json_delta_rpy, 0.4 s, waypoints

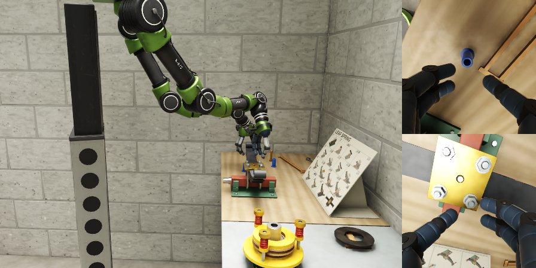R 615 -41 1017, 0 4 -100, -6 100 4, 27, tips 0 -23 146, 12 22 147, -12 21 147. L 658 211 952, 0 0 -100, 98 18 0, 33, tips 0 26 146, 12 -25 146, -12 -24 146. Base. Camera -45 -1309 1435, 28 93 -23, 96 -28 1

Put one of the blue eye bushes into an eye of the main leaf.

{"right": {"position": {"x": -0.4, "y": -0.1, "z": 0.1}, "thumb": {"thumb_x": 0.0, "thumb_y": -0.2, "thumb_z": 0.2}, "index": {"index_x": 0.0, "index_y": -0.3, "index_z": 0.3}, "middle": {"middle_x": 0.0, "middle_y": -0.1, "middle_z": 0.1}}, "left": {"position": {"x": -0.7, "y": 1.0, "z": -68.1}, "rotation": {"roll": 0.0, "pitch": 0.1, "yaw": 0.0}, "thumb": {"thumb_x": 0.0, "thumb_y": 0.1, "thumb_z": 0.0}, "index": {"index_x": 0.0, "index_y": -0.1, "index_z": -0.1}, "middle": {"middle_x": 0.0, "middle_y": 0.3, "middle_z": -0.1}}}
